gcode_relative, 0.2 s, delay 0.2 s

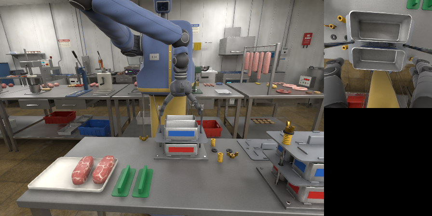R 449 135 191, 1 0 -100, 8 -100 0, 152, tips 0 -102 171, 15 100 172, -15 100 173. Base. Camera 1257 167 485, -94 -15 -31, -15 99 -2

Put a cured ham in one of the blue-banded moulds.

G91 G1 X-0.5 Y-3.5 Z5.2
M100 (thumb) 0.0 9.9 4.9
M100 (index) 0.0 -7.3 4.3
M100 (middle) 0.0 -8.6 4.6
